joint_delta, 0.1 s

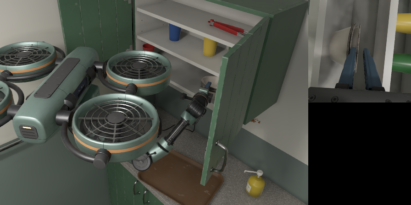R joints -72 -66 143 86 94 -61 62, 356 -522 605, 97 -22 -12, 10 -6 99, 15. Torso joints 779. Camera -838 -437 1320, 81 12 -57, 16 -99 2

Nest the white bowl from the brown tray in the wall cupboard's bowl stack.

R490497514497486482506499
